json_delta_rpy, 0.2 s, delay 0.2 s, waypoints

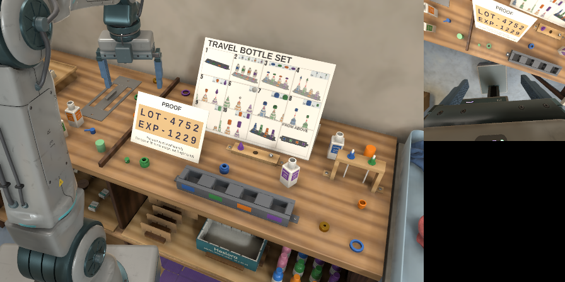R 457 -60 347, 0 0 -100, 0 -100 0, 110. Base. Camera -265 -254 832, 73 1 -68, 1 -100 0

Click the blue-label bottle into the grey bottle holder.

{"arm": {"position": {"x": -0.1, "y": 0.3, "z": 0.3}}, "base": {"forward": 56.7, "left": -5.6, "turn_left": -12.0}}
